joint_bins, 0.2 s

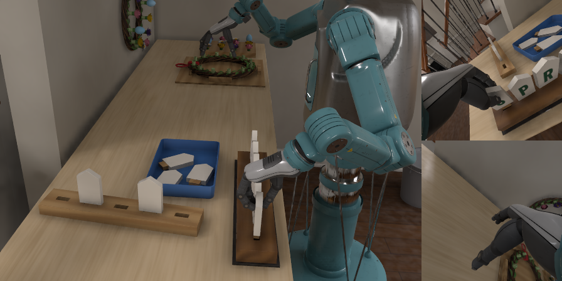R joints 54 38 -36 128 38 -107 51, 479 -197 203, 0 0 -100, 100 0 0, 96, tips 15 -12 123, 21 106 124, 4 106 125. L joints -20 37 72 101 72 -90 -27, 245 616 122, 5 -14 -99, -99 -17 -3, 9, tips 16 -34 125, 24 -57 125, 6 -59 125. Torso joints 295. Base. Camera 205 1412 658, 16 -88 -45, -98 -19 2

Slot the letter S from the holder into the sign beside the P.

128 128 128 128 128 128 128 255 128 128 128 128 128 128 128 128 128 127 125 128 135 122 131 135 0 128 128 128 128 128 128 128 128 128 128 128 128 128
